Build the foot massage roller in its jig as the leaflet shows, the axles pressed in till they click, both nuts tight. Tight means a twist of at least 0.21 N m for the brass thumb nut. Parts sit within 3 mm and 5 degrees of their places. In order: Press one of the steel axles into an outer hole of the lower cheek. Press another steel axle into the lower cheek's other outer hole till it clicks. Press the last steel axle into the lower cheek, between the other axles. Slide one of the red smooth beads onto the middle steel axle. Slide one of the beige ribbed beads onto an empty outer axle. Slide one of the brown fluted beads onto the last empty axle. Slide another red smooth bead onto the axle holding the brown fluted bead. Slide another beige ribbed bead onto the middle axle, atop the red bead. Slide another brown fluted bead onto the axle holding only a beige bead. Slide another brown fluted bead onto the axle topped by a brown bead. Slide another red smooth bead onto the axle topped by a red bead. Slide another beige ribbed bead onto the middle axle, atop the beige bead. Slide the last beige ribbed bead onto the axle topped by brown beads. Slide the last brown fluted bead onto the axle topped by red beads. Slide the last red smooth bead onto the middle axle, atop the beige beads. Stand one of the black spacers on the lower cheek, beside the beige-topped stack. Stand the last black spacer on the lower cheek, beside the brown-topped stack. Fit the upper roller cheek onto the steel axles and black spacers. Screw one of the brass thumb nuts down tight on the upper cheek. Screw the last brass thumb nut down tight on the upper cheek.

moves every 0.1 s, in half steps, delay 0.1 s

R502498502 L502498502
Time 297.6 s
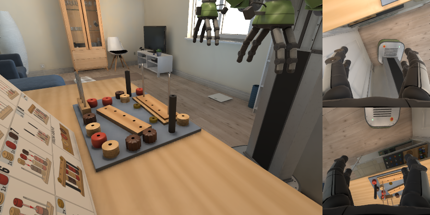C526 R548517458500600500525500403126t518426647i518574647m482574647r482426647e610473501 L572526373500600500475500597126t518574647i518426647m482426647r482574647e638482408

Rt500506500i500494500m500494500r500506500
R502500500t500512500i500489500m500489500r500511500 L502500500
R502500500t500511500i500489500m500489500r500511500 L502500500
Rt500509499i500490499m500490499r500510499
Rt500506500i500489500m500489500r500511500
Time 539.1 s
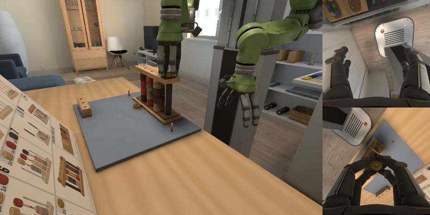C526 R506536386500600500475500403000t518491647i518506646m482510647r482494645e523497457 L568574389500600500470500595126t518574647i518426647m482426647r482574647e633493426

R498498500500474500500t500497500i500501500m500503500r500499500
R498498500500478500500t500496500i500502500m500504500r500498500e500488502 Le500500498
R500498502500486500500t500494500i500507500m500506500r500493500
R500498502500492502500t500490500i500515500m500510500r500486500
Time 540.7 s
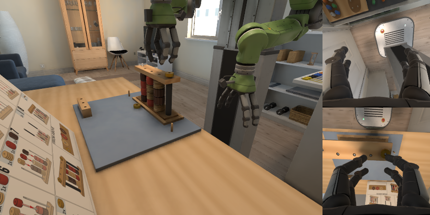C526 R499525390500600500564500423040t518472647i518528647m482528647r482472647e522482460 L568574389500600500470500595126t518574647i518426647m482426647r482574647e633493426

R480504512500436500500e496506504
R478502512500438502500e496506504
R478502514500438502500e496506504 Le500500500
R480504514500438500500e496502506
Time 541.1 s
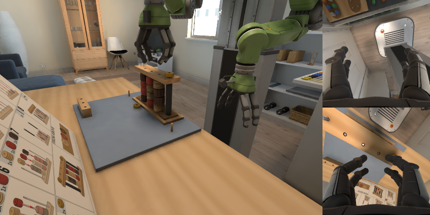C526 R493526393500600500594500467040t518472647i518528647m482528647r482472647e521483462 L568574389500600500470500595126t518574647i518426647m482426647r482574647e633493427

R480504512500438500500e496502504
R478504512500436500500e496502504
R478504512500436500500e496498504
R480504514500438500500e496500504
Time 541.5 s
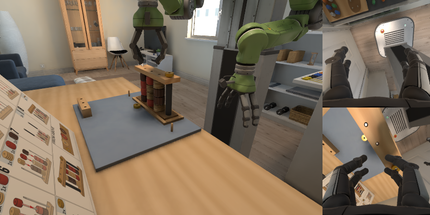C526 R489527395500600500599500515040t518472647i518528647m482528647r482472647e520483463 L568574389500600500470500595126t518574647i518426647m482426647r482574647e633493427

R478504514500438502500e496500504
R478504512500438502500e496500502
R480502512500438500500e496500502
R480504514500438500500e496504502
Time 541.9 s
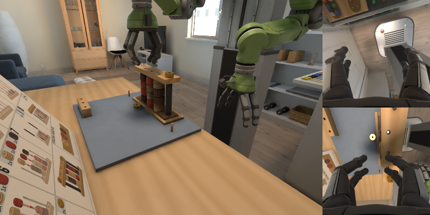C526 R484528397500600500584500554040t518472647i518528647m482528647r482472647e520483463 L568574389500600500470500595126t518574647i518426647m482426647r482574647e633493427

R478504514500438500500e496504502
R478504512500436500500e496500502
R478502512500436502500e496500502
R480502512500438502500e496500502
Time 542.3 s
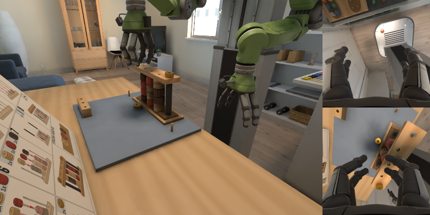C526 R479529400500600500544500590040t518472647i518528647m482528647r482472647e518484464 L568574389500600500470500595126t518574647i518426647m482426647r482574647e633493427

R480504514500438500500e496502502
R478504512500438500500e494502502
R478510512500438500500e496500502
R480518512500440500500e498500504
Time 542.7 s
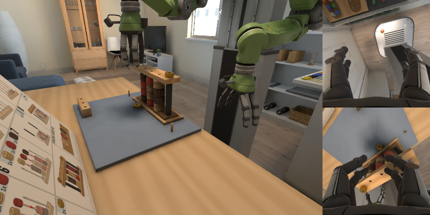C526 R475530402500600500504500600040t518472647i518528647m482528647r482472647e517484464 L568574389500600500470500595126t518574647i518426647m482426647r482574647e633493427

R484544512500448500500
R486572510500458500500
R490592506498472502500
R494600504498484502500
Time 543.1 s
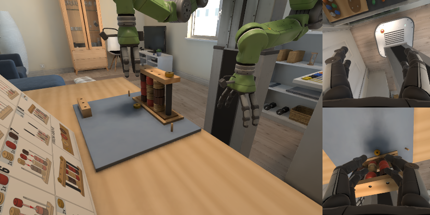C526 R471542405501600501467500594040t518472647i518528647m482528647r482472647e517487465 L568574389500600500470500595126t518574647i518426647m482426647r482574647e633493426

R498594504498490500500
R500582502498492500500
R500562502
R500542500
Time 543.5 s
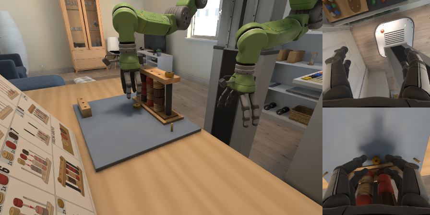C526 R470562405501600500460500591040t518472647i518528647m482528647r482472647e517494466 L568574389500600500470500595126t518574647i518426647m482426647r482574647e633493426

R500520500498500502500
hold
R502500502
hold
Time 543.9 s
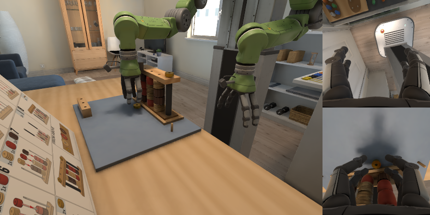C526 R470566405500600500459500591040t518472647i518528647m482528647r482472647e517496466 L568574389500600500470500595126t518574647i518426647m482426647r482574647e633493426

hold
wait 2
R500514500t500504500i500497500m500496500r500503500
R500530500t500506500i500495500m500494500r500505500
R502536500t500506500i500495500r500505500
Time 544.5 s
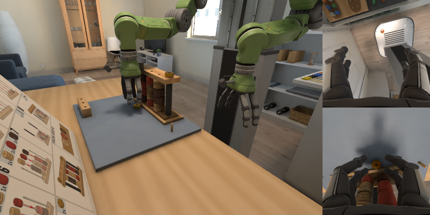C526 R470568405500600500459500591037t518474647i518527647m482526647r482473647e517497466 L568574389500600500470500595126t518574647i518426647m482426647r482574647e633493426

R502534502t500506500i500495500m500494500r500505500
R500522500500500500500i500495500m500495500r500505500
R500512500t500502499i500499499m500498499r500502499
Rt500504498i500495498m500493497r500506498
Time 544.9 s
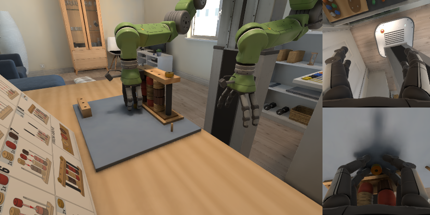C526 R470574405500600500459500591025t518481647i518521647m482521647r482478647e517499465 L568574389500600500470500595126t518574647i518426647m482426647r482574647e633493426

R500502502t500507497i500491497m500488496r500511496
Rt500509497i500487496m500484495r500515495
Rt500508497i500488496m500482494r500517494
Rt500504499i500494498m500484495r500516495
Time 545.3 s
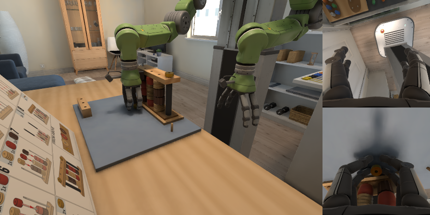C526 R470575405500600500459500591009t518488644i518513644m482519646r482479646e517499465 L568574389500600500470500595126t518574647i518426647m482426647r482574647e633493426

Rt500491504i500510505m500499501r500503501
Rt500490504
Rr500504500
Ri500503501r500505500
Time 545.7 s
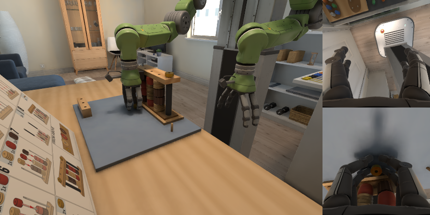C526 R470574405500600500459500591015t518484646i518515646m482520647r482478647e517499465 L568574389500600500470500595126t518574647i518426647m482426647r482574647e633493426

Rm500497499r500506499
R500498502m500496499
R500478502500498500500r500506499
R500452504500496500500m500495499
R498428508500490500500r500507498
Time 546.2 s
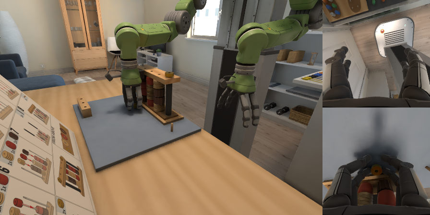C526 R470573405500600500459500591020t518482647i518518647m482521647r482479648e517498465 L568574389500600500470500595126t518574647i518426647m482426647r482574647e633493426

R498414514500484500500m500494498
R496408516500482500500r500507497
R496410518502480500500m500493498r500507497
R496410518502480498500m500492498r500508497
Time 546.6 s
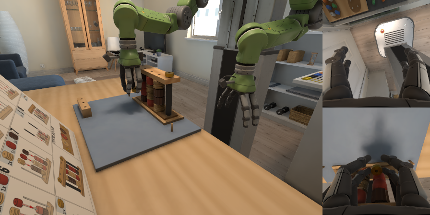C526 R470555407500600499450501586020t518482647i518518647m482521647r482480647e518493468 L568574389500600500470500595126t518574647i518426647m482426647r482574647e633493427

R496414516502480498500
R496426516502478500500m500491497e498472500
R496440518502478500500e498486500
R496460520502476498500m500490497e498494502
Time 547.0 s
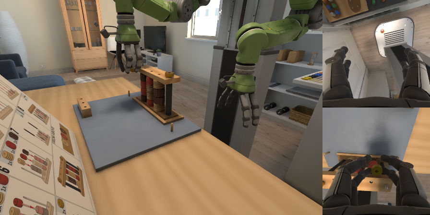C526 R469537411500600499437500577020t518482647i518518647m482521647r482480647e519486469 L568574389500600500470500595126t518574647i518426647m482426647r482574647e633493427

R496482522502474498500m500490497r500509497e500498504
R496494514502484500500e500500502
Rm500489496
hold
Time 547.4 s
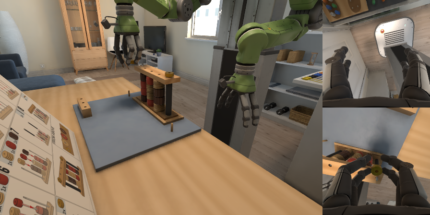C526 R468531415500600500425500566020t518482647i518518647m482521647r482480647e519486470 L568574389500600500470500595126t518574647i518426647m482426647r482574647e633493427

Rm500489496
Rm500489497r500510497
hold
Rm500488497r500511497
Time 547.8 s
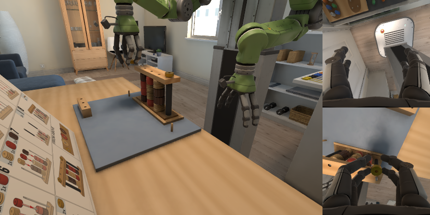C526 R468531415500600500425500566020t518482647i518518647m482520647r482480647e519486470 L568574389500600500470500595126t518574647i518426647m482426647r482574647e633493427

Rm500488496
R502500504r500512496
R514498516m500488496
R526498528
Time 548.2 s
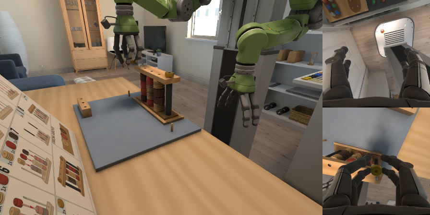C526 R468531415500600500425500566020t518482647i518518647m482520647r482479647e519486470 L568574389500600500470500595126t518574647i518426647m482426647r482574647e633493427

R534500536m500487496r500513496
R534500536
R528500530e524510524 Le500498500
R518500520r500514496e514512516
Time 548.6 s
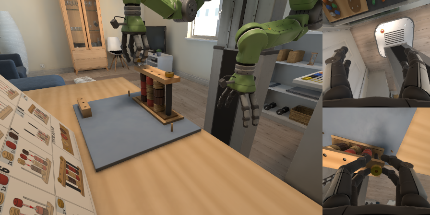C526 R474531422499600500425500566020t518482647i518518647m482520647r482480647e525486477 L568574389500600500470500595126t518574647i518426647m482426647r482574647e633493427

R508500508m500487495r500514495
R502500502
Rm500486495r500515495
hold
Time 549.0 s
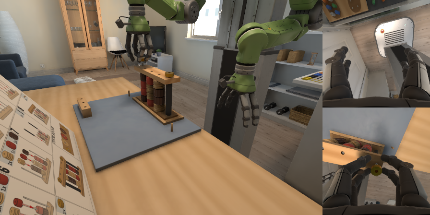C526 R477531425500600500425500566020t518482647i518518647m482520647r482480647e528487480 L568574389500600500470500595126t518574647i518426647m482426647r482574647e633493426

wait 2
Rm500485495r500516495
R500500500
R500502498r500516494
hold
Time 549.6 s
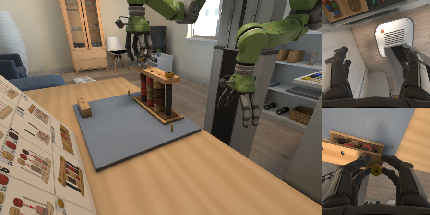C526 R477531425500600500425500566020t518482647i518518647m482520647r482480647e528487479 L568574389500600500470500595126t518574647i518426647m482426647r482574647e633493426

hold
Rm500484495r500516494
Rr500517494
R500502502m500484494
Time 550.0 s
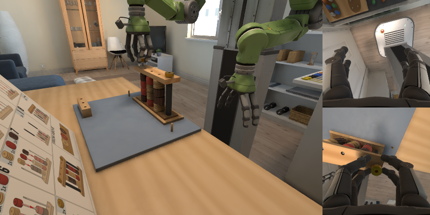C526 R477531425500600500425500566020t518482647i518518647m482520647r482480647e527488479 L568574389500600500470500595126t518574647i518426647m482426647r482574647e633493426

R500506502m500483494
R500510500
R500510500
R500510500
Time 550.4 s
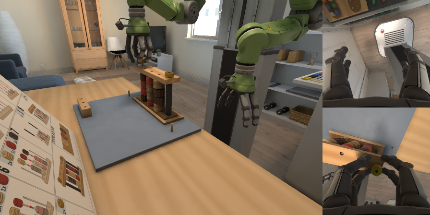C526 R477533425500600500425500566020t518482647i518518647m482520647r482480647e528489480 L568574389500600500470500595126t518574647i518426647m482426647r482574647e633493426

R500512500m500482493r500517493
R500508500
Rr500518493
R502502502
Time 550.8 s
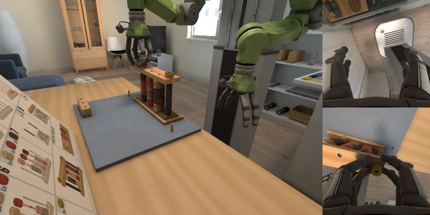C526 R477535425500600500425500566020t518482647i518518647m482520647r482480647e528489480 L568574389500600500470500595126t518574647i518426647m482426647r482574647e633493426

Rm500482493
hold
R500502502500510500500m500481493
R496502504500532500500r500519493
R494502508500560500500
R494502514500588500500
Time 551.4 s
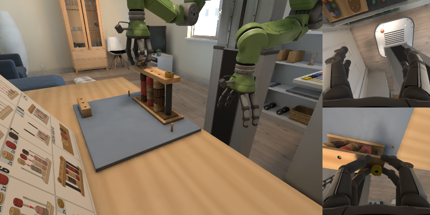C526 R476535425500600500433500574020t518482647i518518647m482520647r482481646e528490480 L568574389500600500470500595126t518574647i518426647m482426647r482574647e633493426

R496502516500604500500m500481493
R498502518500608500500
R502502518500608500500e508510506
R506502518500608500500m500480493e510502510
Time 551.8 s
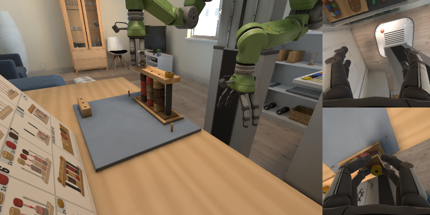C526 R475535428500600500499500600020t518482647i518518647m482519647r482480646e528494480 L568574389500600500470500595126t518574647i518426647m482426647r482574647e633493427

R508502516500608500500r500520493e512500510
R512502514502610500500e512502510
R514502512502610500500e512502510
R516502510500608500500e510504510
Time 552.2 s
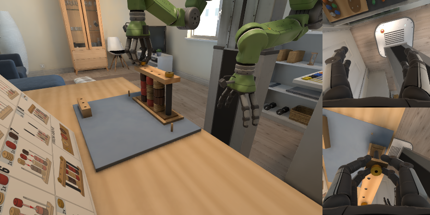C526 R477535431500600500573500568020t518482647i518518647m482519647r482480647e530494482 L568574389500600500470500595126t518574647i518426647m482426647r482574647e633493427

R516502506500608500500r500521493e510506510 Le500500500
R516502502502608498500e506502508
R518502500500608498500r500522492e504500506
R516502496500608500500e504502506
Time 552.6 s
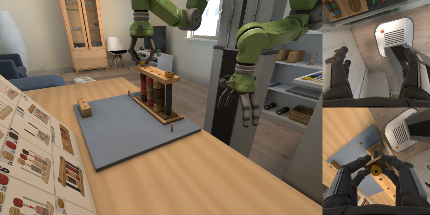C526 R480535432500600500600500492020t518482647i518518647m482519647r482480647e532495484 L568574389500600500470500595126t518574647i518426647m482426647r482574647e633493427

R514502494500608500500e500500502
R514502490500608498500r500522492e498500500
R512502488500608498500m500480492e496500498
R508502486500608498500e494500496
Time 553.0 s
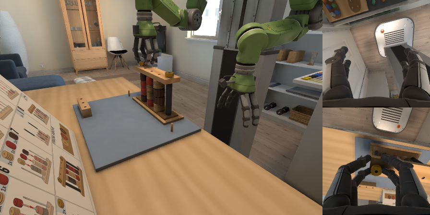C526 R483535431499600500562500421020t518482647i518518647m482519647r482480647e533495485 L568574389500600500470500595126t518574647i518426647m482426647r482574647e633493427

R504502484500606498500r500522491e492498494
R502502484500608498500e492498492
R498502484500608500500r500522491e492498490
R494502486500608500500e492498490
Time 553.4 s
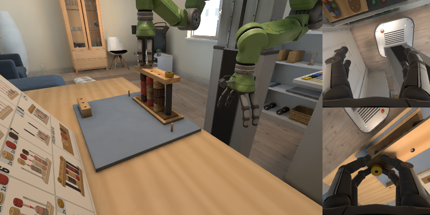C526 R484535427500600500484500401020t518482647i518518647m482520647r482481647e531495484 L568574389500600500470500595126t518574647i518426647m482426647r482574647e633493426

R492502488500608500500e490500490
R490502490498608500500m500478491e490506488
R486502492498608500500
R484502494500608500500
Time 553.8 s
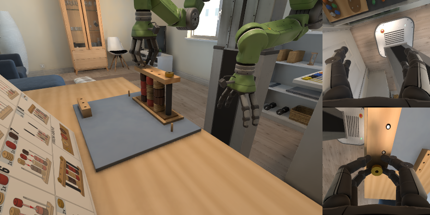C526 R482535425500600500417500444020t518482647i518518647m482520647r482482646e529495481 L568574389500600500470500595126t518574647i518426647m482426647r482574647e633493426

R488502498500582500500
R494500500498540500500m500477491
hold
hold
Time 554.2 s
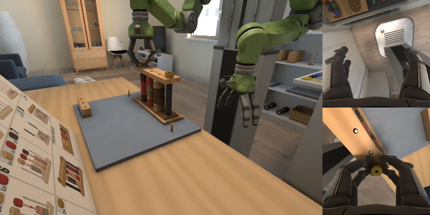C526 R480535424500600500400500500020t518482647i518518647m482520647r482481646e527498479 L568574389500600500470500595126t518574647i518426647m482426647r482574647e633493427

R500502500500498500500t500497500i500503500m500479491r500519492
R500502502500494500500t500492500i500508500m500485493r500513494
R500500504500488498500t500493500m500486493r500512494
R500500506500480500500m500487493r500511494
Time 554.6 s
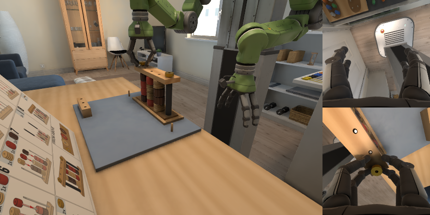C526 R480535424500600500400500498027t518478647i518521647m482520646r482481646e527498479 L568574389500600500470500595126t518574647i518426647m482426647r482574647e633493427

R498500514500472500500m500488494r500510495
R498498522500466500500m500490496r500509496
R498498522500464500500m500492497r500509497
R498498516500466500500m500495498r500505498
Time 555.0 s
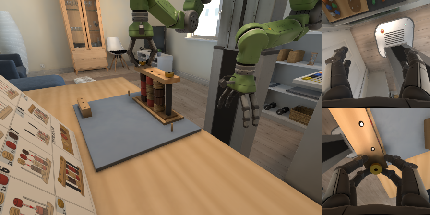C526 R480535426500600500402500479036t518474647i518526647m482517643r482482644e528497480 L568574389500600500470500595126t518574647i518426647m482426647r482574647e633493427

R500498508500478500500m500498500r500501500
R500500500m500506503r500494502
Rm500511504r500490504
Rm500511503r500490503
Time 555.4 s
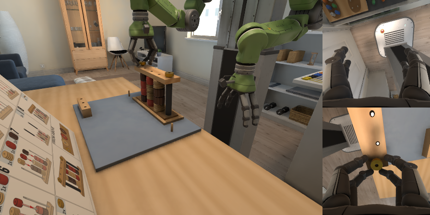C526 R480535428501600500407500462036t518474647i518526647m482515643r482484643e529496481 L568574389500600500470501595126t518574647i518426647m482426647r482574647e633493427

R500500500500496500500t500503500i500496500m500501502r500499502
R500500502500478500500t500505500i500494500r500504501
R500500502500454500500t500505500
R500498500500426502500t500505500i500494500m500495500r500505500
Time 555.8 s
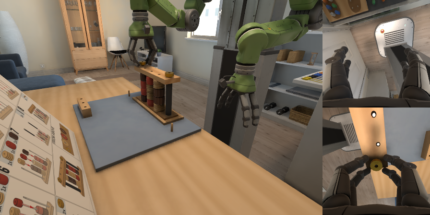C526 R480535428500600500413500451028t518478647i518522647m482521647r482480647e529495482 L568574389500600500470500595126t518574647i518426647m482426647r482574647e633493427

R500500500500404500500t500505500e506476506 Le500498500
R500500500500394500500t500506498i500491497m500492497r500509497
R500500500500392500500t500502500i500498500m500499500r500501500
R500500500500392500500
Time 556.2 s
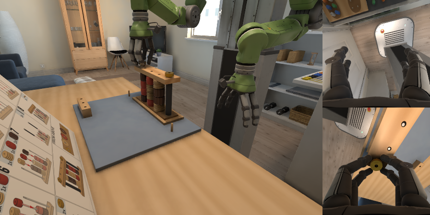C526 R480535428500600500458500409017t518483646i518516646m482516646r482485646e530492482 L568574389500600500470500595126t518574647i518426647m482426647r482574647e633493426

R500500500500392500500
R500500500500392500500i500501500e502490502
R500498500498392500500e500498500
R500500500500392500500e500502500
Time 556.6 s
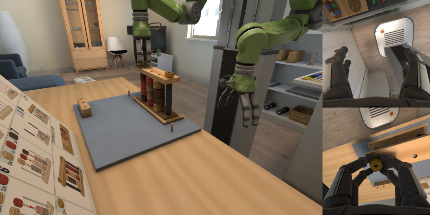C526 R480535428500600500539500408016t518484647i518516647m482516647r482484647e531488483 L568574389500600500470500595126t518574647i518426647m482426647r482574647e633493426

R500500500500392500500e500502500
R500500500500392500500
R500500500500392500500e500500500 Le500498500
R500500500500390500500e498506498
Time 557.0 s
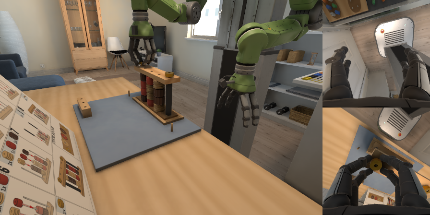C526 R480535428500600500594500466017t518484647i518516647m482516647r482484647e531488483 L568574389500600500470500595126t518574647i518426647m482426647r482574647e633493427

R498498500500390500500e500504500
R500500502500392500500e500500500
R500500500500392500500e500500502
R500500500500392500500e500500500
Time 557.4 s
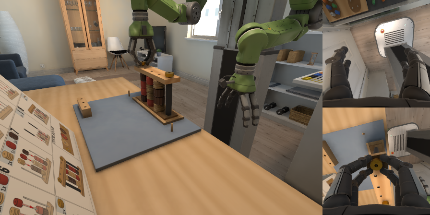C526 R480535428500600500588500547017t518484647i518516647m482516647r482484647e531489483 L568574389500600500470500595126t518574647i518426647m482426647r482574647e633493426

R500500500500392500500e500500500
R500500500500392500500e500502500
R500500500500390500500
R500500500498390500500e502496502
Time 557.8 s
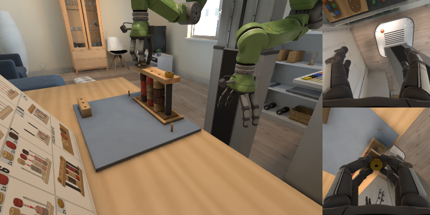C526 R480535428500600500515500599017t518484647i518516647m482516647r482484647e531488483 L568574389500600500470500595126t518574647i518426647m482426647r482574647e633493426

R500498500498392500500e500506500 Le500500500
R500500502500392500500e500506500
R498500500500392500500
R500500500500392500500e500494500
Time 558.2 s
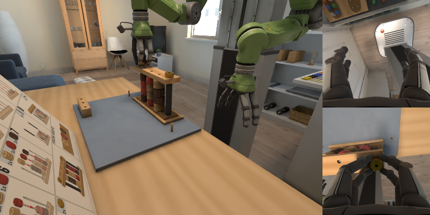C526 R480535428500600500445500583017t518484647i518516647m482516647r482484647e531489483 L568574389500600500470500595126t518574647i518426647m482426647r482574647e633493427

R500498500500398500500e500498500
R500500500500438500500
R500500500500478500500
hold
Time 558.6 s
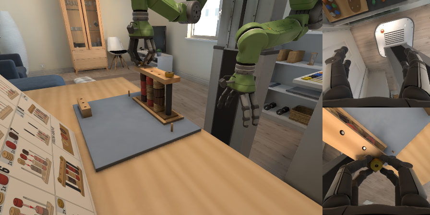C526 R480535428500600500405500530017t518484647i518516647m482516647r482484647e531487483 L568574389500600500470500595126t518574647i518426647m482426647r482574647e633493427

hold
R498500500500508500500t500503500i500497500m500497500r500503500
R498500500500516500500t500505500i500495500m500495500r500505500
R500500500500530500500t500505500i500495500m500495500r500505500
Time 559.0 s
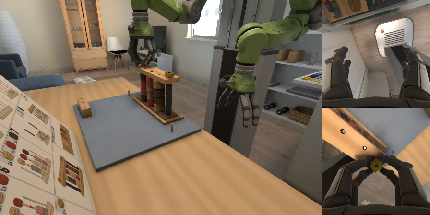C526 R480535428500600500405500530016t518484647i518516647m482516647r482484647e531487483 L568574389500600500470500595126t518574647i518426647m482426647r482574647e633493426

R500500502500548500500t500501500i500499500m500499500r500502500
R500500500500572500500t500506498i500491497m500491497r500509497
R500500500500592500500t500511495i500484493m500484493r500516493
R500500500500600500500t500513494i500481491m500482491r500518491
